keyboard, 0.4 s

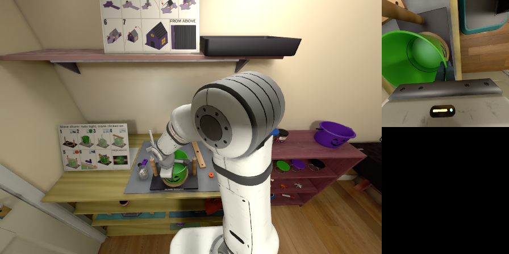R -101 590 363, 3 99 11, -4 11 -99, 3. Base. Camera 729, 0 61 79, 100 0 0

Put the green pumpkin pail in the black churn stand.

> a1 r7
